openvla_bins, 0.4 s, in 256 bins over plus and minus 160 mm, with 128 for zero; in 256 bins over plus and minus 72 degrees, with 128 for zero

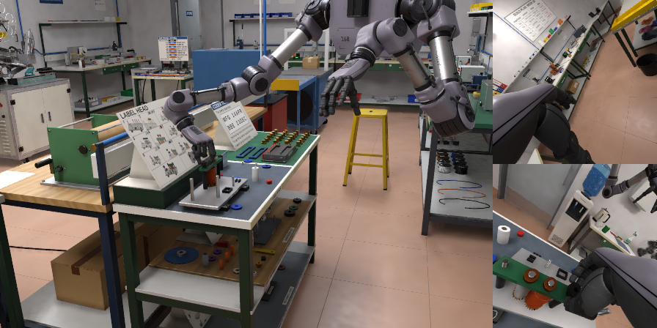R -154 -9 1665, 5 96 27, 86 9 -49, 26, tips 15 27 124, 22 67 125, 5 68 125, -11 40 66, -27 37 59. L 246 -137 1178, 1 100 9, 85 -6 53, 96, tips 15 12 123, 26 -105 124, 5 -106 125, -16 -106 122, -40 -102 103. Base. Camera 1424, -2 -95 -30

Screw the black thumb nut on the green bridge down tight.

128 128 128 128 133 130 12 130 149 120 127 117 125 128 117 124 128 128 124 128 128 126 128 128 128 128 128 128 255 128 128 128 128 128 128 128 128 128 128 128 128 128 128 128 128 128 128
